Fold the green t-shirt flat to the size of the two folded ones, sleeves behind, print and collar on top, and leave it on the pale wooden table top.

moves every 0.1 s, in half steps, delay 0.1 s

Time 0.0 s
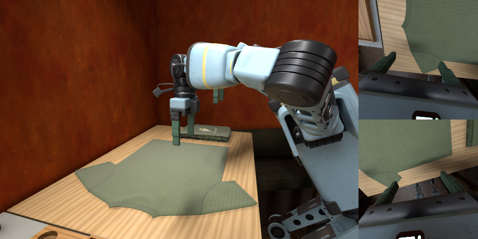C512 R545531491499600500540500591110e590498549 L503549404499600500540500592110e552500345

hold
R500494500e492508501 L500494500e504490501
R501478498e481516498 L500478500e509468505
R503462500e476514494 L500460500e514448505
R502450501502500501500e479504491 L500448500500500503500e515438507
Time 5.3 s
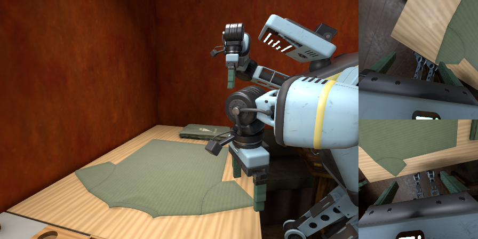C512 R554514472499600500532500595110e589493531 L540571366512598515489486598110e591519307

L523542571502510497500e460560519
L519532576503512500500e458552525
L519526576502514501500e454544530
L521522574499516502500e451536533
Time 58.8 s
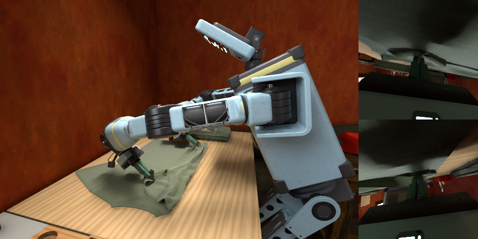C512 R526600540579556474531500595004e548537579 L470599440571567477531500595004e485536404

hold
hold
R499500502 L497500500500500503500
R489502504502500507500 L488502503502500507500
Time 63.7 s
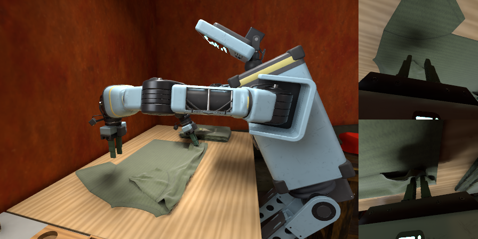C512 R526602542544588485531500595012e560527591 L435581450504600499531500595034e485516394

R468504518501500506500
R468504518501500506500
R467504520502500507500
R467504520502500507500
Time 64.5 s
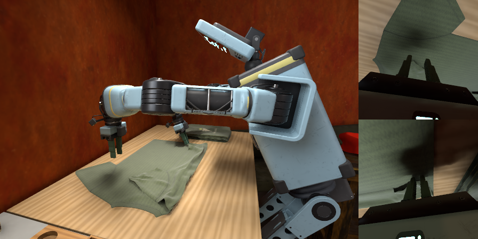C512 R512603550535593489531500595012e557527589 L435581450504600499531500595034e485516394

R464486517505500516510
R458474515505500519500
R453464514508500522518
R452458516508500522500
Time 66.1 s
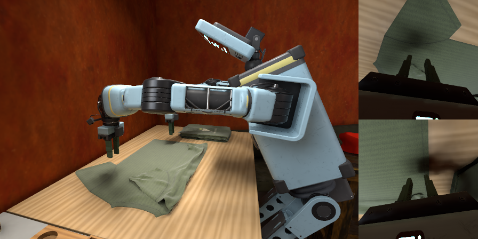C512 R489591559505600498517501599031e555520588 L430582452499600500531500595034e484516397

R474498510500474503500 L465504509503500510500
R473500512502472501500e481498485 L464504510504500511500
R472502513500468500500e484498485 L464506510504500511500
R470500512499466502500e484498485 L464508510503500512500
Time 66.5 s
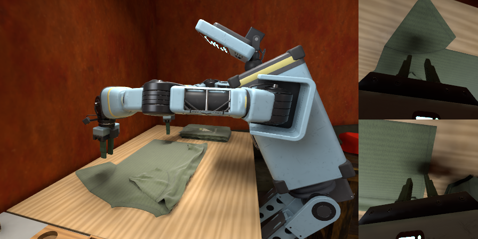C512 R483591562505600499495501600031e552521585 L422583454491600503531500595034e484518401

R470500512500468503500e485504486 L463508512503500512500
R470502512500466503500e482506484 L461510510505500514500
R472504513499464502500 L461510510505500514500
R472506513499464502500 L464512510505500514500
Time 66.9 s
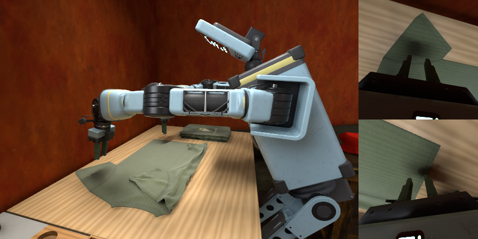C512 R476591564503600500470501595031e548522581 L414585456482598506531500595034e484521405

R473508512500464503500 L467514510505500514500
R474508510500464503500 L467514510505500514500
R477510510500464503500 L470516509505500514500
R480512510499464502500 L471518508504500511500
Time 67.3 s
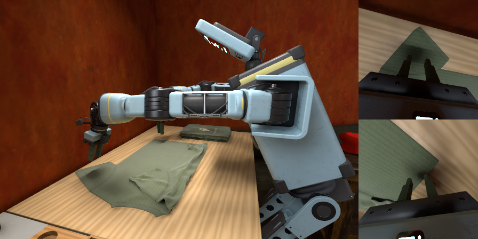C512 R471593567502600500445501584031e544524578 L407588458472596509531500595034e484524409

R481512508499464502500 L474518508506500512500
R482514506502466501500 L477520507505500514500
R485514506502466501500 L476522504503500512500
R486514505500468503500 L479520507503500512500
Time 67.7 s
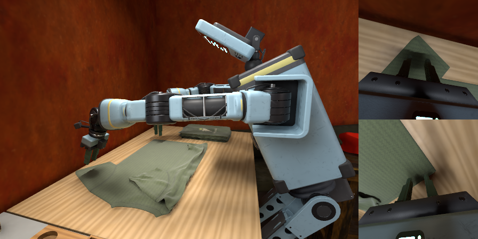C512 R467595568502600501425501566031e541527574 L402592459464593512531500595034e485528411

R487516507499470502500 L482520506503500512500
R488516506499470502500e490504487 L484518505504500511500
R489514504499470502500 L485518503503500510500
R491512505500474503500 L486518502503500510500
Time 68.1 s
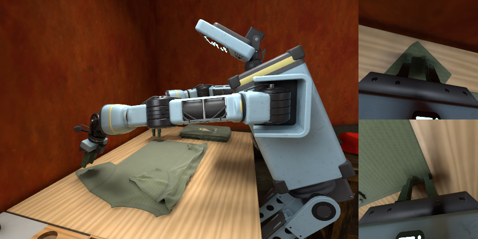C512 R465599570501600500412501548031e539528571 L398597460457589514531500595034e485531412

R492512504502476501500 L486516505504500508500
R492512504500478500500 L488516503504500508500
R493510502499482502500 L489514504502500507500
R496506502499490502500
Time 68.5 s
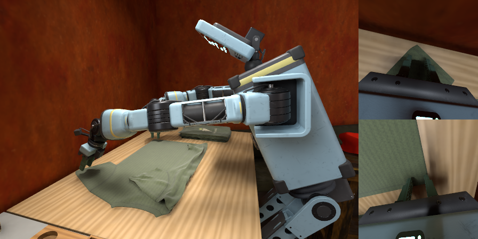C512 R463601570500600500406500533031e538531569 L395600461452586516531500595034e486534413

R499502502500496500500
R500500500
hold
hold
R500502500 L500504500
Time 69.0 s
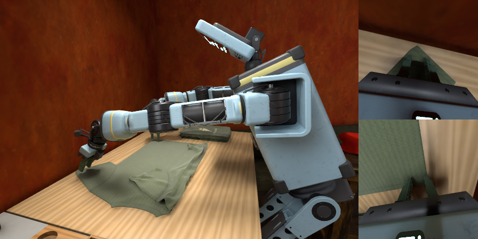C512 R463602571500600500405500531031e538531569 L395600461451586516531500595034e486535413

R500506500 L498506499
R502510501 L497510500
R503514502 L497512500
R502514504 L500516500
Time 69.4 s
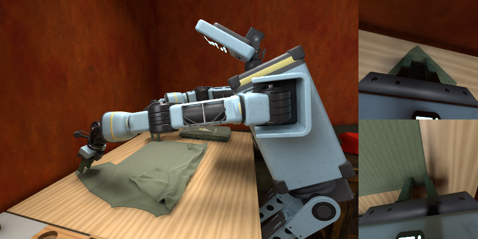C512 R463603571500600500405500531031e538532569 L395602461452586516531500595034e486536415

R503514502 L497514498
R502510501 L498510499
R502510501 L498510499500500500497
hold
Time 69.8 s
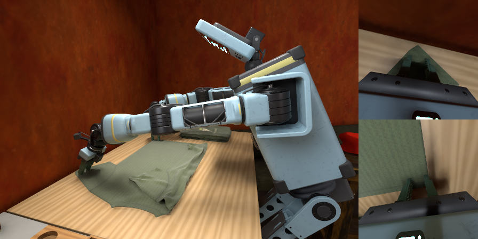C512 R464606571500600500405500531031e538533569 L394603461451586516531500595031e487538416

hold
hold
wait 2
R500506500500500500496 L501508498500500500496
L500508497
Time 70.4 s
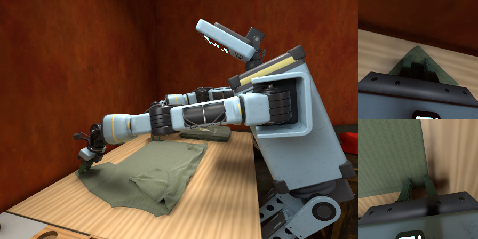C512 R464606571500600500405500531030e538533569 L394603461451586516531500595030e487538416

R503506500500500500492 L500508497498500499492
R503506500 L498508496498500499500
R503506500500500500497 L498508496498500499496
R506506499 L499508494
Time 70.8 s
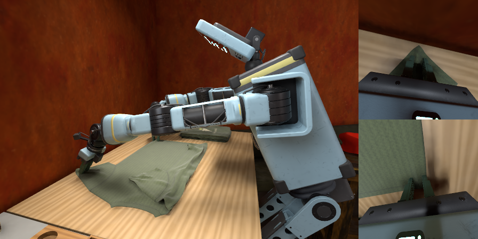C512 R464606571500600500405500531019e539533570 L394603460451586516531500595018e487538416

R506506499500500500495 L499508494500500500496
R506506499
R503506500500500500497 L499508494498500499496
R503506500 L498508493
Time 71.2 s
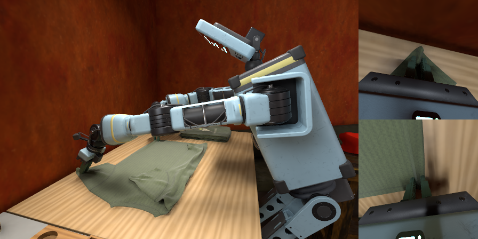C512 R465606571500600500405500531011e540533571 L394603460451586516531500595011e487538415

R506506499501500498497 L498508493498500499497
R506506499 L498508493
R506506499500500500497 L498508493
hold
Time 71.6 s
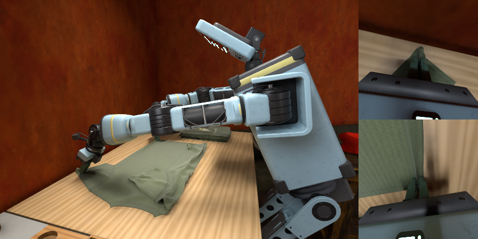C512 R466606570500600500405500531004e541533572 L394603459451586517531500595006e487538416

R502506501500500500504
hold
R502506501501500498495 L499508494500500500495
hold
